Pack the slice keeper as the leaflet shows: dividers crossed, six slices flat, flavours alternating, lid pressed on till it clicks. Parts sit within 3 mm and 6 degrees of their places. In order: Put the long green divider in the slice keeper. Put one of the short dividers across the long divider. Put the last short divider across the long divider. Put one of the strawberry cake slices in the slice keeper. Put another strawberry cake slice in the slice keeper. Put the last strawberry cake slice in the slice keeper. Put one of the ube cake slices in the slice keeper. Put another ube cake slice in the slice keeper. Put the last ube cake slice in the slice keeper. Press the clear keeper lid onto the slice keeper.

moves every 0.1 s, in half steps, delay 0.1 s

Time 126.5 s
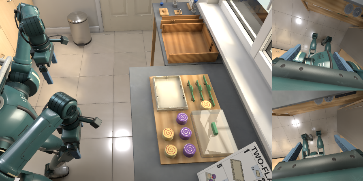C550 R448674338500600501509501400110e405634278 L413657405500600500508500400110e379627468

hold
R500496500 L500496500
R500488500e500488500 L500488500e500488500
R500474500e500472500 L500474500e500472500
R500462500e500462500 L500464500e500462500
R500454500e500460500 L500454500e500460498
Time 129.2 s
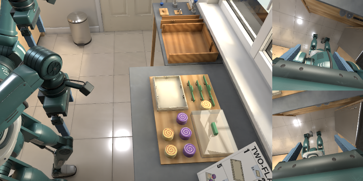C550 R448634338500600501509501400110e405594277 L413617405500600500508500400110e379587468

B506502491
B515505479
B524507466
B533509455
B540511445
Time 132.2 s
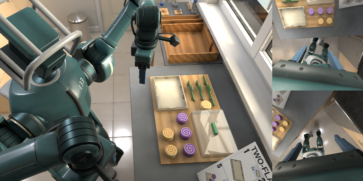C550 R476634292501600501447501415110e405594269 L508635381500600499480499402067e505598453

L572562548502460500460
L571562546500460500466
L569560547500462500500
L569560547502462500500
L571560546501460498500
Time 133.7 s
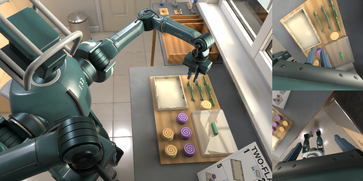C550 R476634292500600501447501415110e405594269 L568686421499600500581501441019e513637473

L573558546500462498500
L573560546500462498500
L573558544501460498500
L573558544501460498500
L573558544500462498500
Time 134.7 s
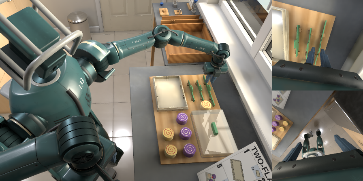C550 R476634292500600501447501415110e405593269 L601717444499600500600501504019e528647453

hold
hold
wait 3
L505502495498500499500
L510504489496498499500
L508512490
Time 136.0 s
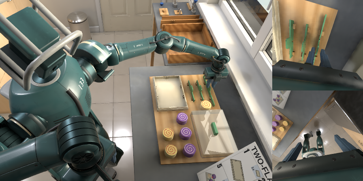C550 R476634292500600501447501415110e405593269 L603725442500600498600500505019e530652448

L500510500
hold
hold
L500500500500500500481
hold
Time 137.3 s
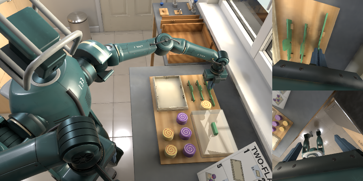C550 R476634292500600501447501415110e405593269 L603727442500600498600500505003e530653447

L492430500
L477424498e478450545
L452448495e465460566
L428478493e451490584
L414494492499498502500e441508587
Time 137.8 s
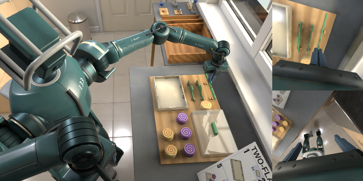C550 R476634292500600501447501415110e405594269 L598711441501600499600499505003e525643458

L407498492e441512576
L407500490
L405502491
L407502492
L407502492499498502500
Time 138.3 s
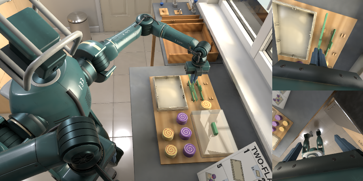C550 R476634292500600501447501415110e405594270 L575710439501600498600499505003e508648479

L405504492
L409508491500498502500
L431524494
L458538498
L481534498
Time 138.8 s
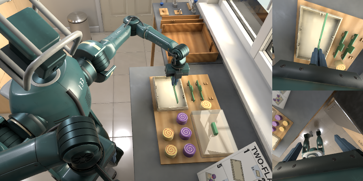C550 R476634292500600501447501415110e405594270 L549712437501600498600499507003e493656488

L496518499
hold
L500502500
hold
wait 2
L500502510506502499500
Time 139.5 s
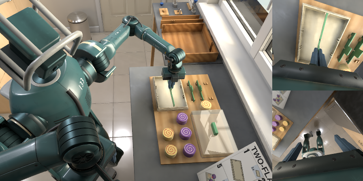C550 R476634292500600501447501415110e405594270 L547717436500600498600500507003e492656489

L500504516512504499500
L501512512510504500500
L501520504
L500516498
L501506494
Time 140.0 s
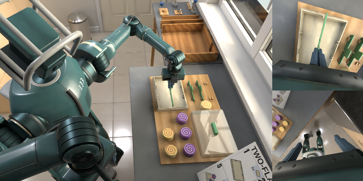C550 R476634292500600501447501415110e405594270 L547719439500600505600500505003e493655488

L500506498494500499500
L500514502487500499500
L499518502
L499520502
L500518502
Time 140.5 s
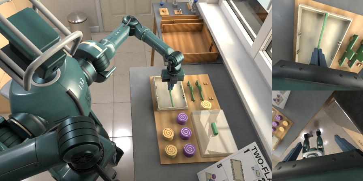C550 R476634292500600501447501415110e405594270 L547723438501600499600499505003e492656489

L500514500
hold
hold
hold
L500508502500500502510
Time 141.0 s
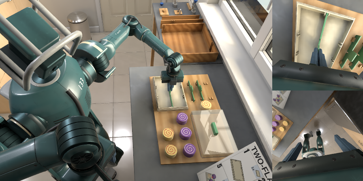C550 R476634292500600501447501415110e405594270 L547725438501600499600499505003e492656489

hold
L500506500
hold
L500484500
L504456499
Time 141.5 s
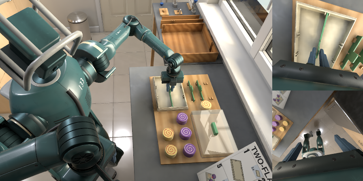C550 R476634292500600501447501415110e405594270 L547726439500600499600500505013e492656489

L520444499
L546452501
L566470502500500500506
L575486504
L579494503
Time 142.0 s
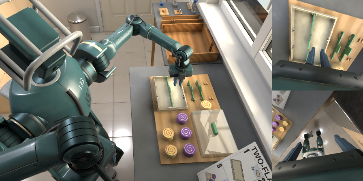C550 R476634292500600501447501415110e405594270 L558715439500600499600500504019e497653487

L581496503
L573504503
L559514504500500500500
L538516503
L517514502
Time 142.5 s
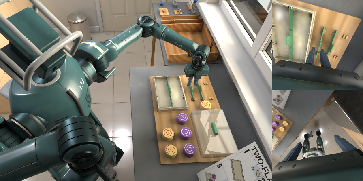C550 R476634292500600501447501415110e405594270 L577716440499600498600501504019e511648476

L504508501
hold
hold
hold
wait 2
L499528502500498500500e503498495
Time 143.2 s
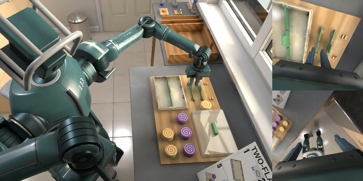C550 R476634292500600501447501415110e405594270 L578717440500600498600500504019e512648475

L499552506e508500492
L501546506
L500530502
hold
L498504500
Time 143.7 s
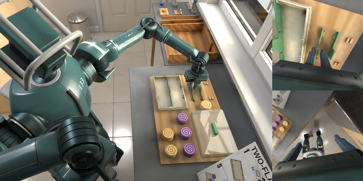C550 R476634292500600501447501415110e405594269 L578727441500600499600500505019e514649473

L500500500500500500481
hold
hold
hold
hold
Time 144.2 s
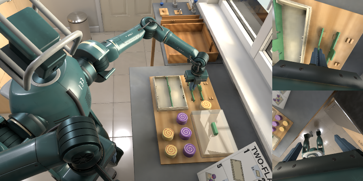C550 R476634292500600501447501415110e405594269 L578727441500600499600500505003e514649473

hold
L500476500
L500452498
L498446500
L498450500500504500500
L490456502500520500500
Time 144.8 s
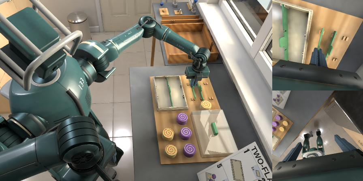C550 R476634292500600501447501415110e405594269 L578719441500600499600500505004e512648475

L479462505500538500500
L467472506500552500500
L459484508500560500500
L455494509500564500500
L453500510500564500500
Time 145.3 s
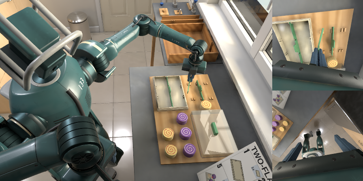C550 R476634292500600501447501415110e405594269 L571710442501600499595499467003e506649481

L451502510500564500500
L451502510500564500500
L453500510500566500500e462520520
L453500510500566502500e462524520
L453504510498564500500
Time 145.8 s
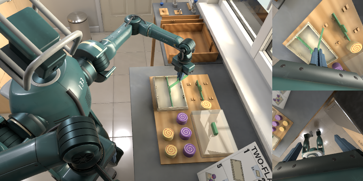C550 R476634292500600501447501415110e405593269 L558710445501600499557499418003e495654488

L455510511498562500500
L463526509500550500500
L472538505500536500500
L484530502500520500500
L496514501
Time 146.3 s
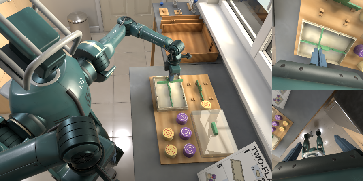C550 R476634292500600501447501415110e405593269 L547714447501600499513499401003e485658492

L500506500
hold
hold
hold
hold
L502502501502502491500
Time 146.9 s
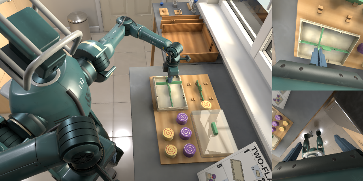C550 R476634292500600501447501415110e405593269 L546717447501600499507499400003e484658492

L505506503502504485500
L502514501501504489500
L500520500
L498516500
L496508501e500508498
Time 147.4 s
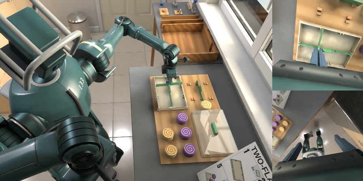C550 R476634292500600501447501415110e405593269 L547720448508600500505499400003e482659493

L498508500500500508500
L502512501500500516500
L502518501
L500520502501500504500
L500518502
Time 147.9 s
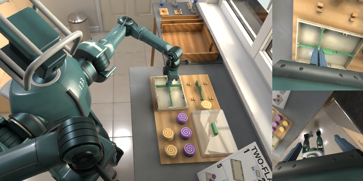C550 R476634292500600501447501415110e405594269 L547724448500600499505499400003e486658492

L500516502
hold
hold
hold
L500506502500500500510
hold
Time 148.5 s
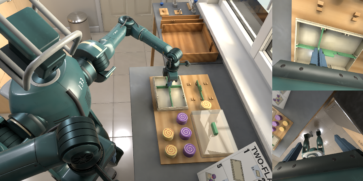C550 R476634292500600501447501415110e405593269 L547725448500600499505499400003e486658491

hold
hold
L502482500
L504456499
L514446497500490500500
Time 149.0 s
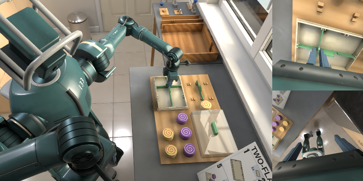C550 R476634292500600501447501415110e405594269 L547725448500600499505499400013e486658491

L530454495500470500500
L546470493500452502506
L555486490500442502500
L557496490500436500500
L557500490500434500500
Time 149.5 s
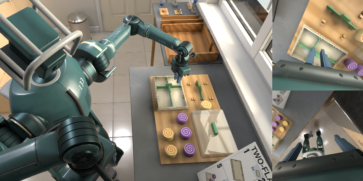C550 R476634292500600501447501415110e405594269 L558714446500600499542499409019e494654488

L559498490500434500500
L560498491502436500500
L560498491502436500500
L559498490500434500500e542480461
L557498490500434498500e541478459
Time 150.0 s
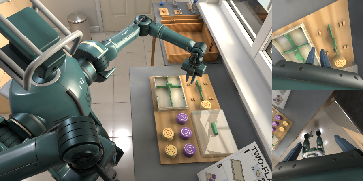C550 R476634292500600501447501415110e405593269 L573714444499600499585500447019e507649479

L558498492500436498500
L556502492500442500500
L551514491502456500500
L537518493501474498500
L518514498500490498500
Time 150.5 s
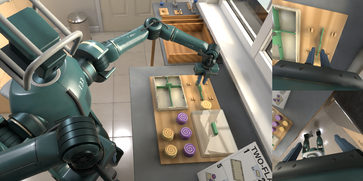C550 R476634292500600501447501415110e405594270 L589716441500600499600500502019e519645467

L504506501
L500502500500500500500
hold
hold
hold
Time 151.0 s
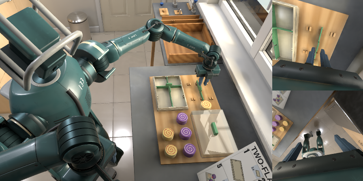C550 R476634292500600501447501415110e405594270 L590717440500600498600500505019e521646465

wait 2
L500528502
L499552504502500500500
L499548502
L500528500
L500512500
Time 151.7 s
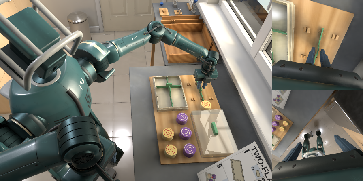C550 R476634292500600501447501415110e405594270 L590726441500600499600500505019e522648463

hold
hold
L500500500500500500481
hold
hold
hold
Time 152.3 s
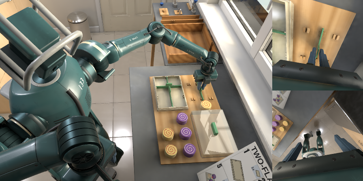C550 R476634292500600501447501415110e405594270 L590727441500600499600500505013e522649463

hold
hold
L500476500
L500452500
L498440499
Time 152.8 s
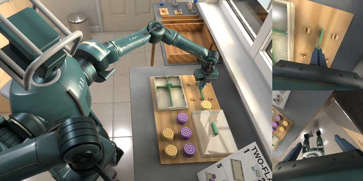C550 R476634292500600501447501415110e405594270 L591723441500600499600500505003e522648464

L493440498500504500500
L478448493500520500500
L460462489500538500500
L447480486500552502500
L440494484500560502500
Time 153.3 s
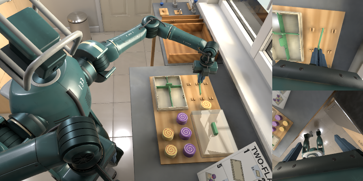C550 R476634292500600501447501415110e405594270 L584710439501600499599499484003e516645470

L438500482498564500500
L438500482498564500500
L438500482500564502500
L438500482500564502500
L438502484499564502500
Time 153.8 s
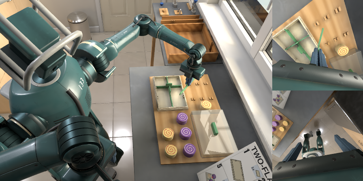C550 R476634292500600501447501415110e405594270 L567709434500600499571499430003e507649479

L438502484498564500500
L440504484500564500500
L442510483500562500500
L455524486500550502500
L469536493500534502500
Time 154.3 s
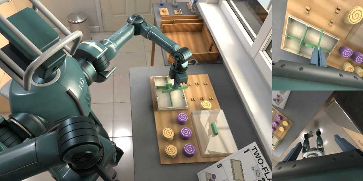C550 R476634292500600501447501415110e405594270 L551711430501600499519499402003e499652485

L485530498500518500500
L496516499
hold
hold
hold
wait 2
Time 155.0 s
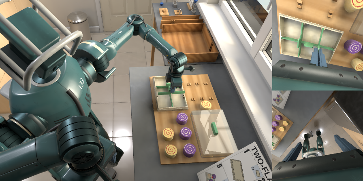C550 R476634292500600501447501415110e405594270 L548717429500600500507500400003e498653486

L500502498500504492500
L499506496500506484500
L500514498
L500522500
L498516499
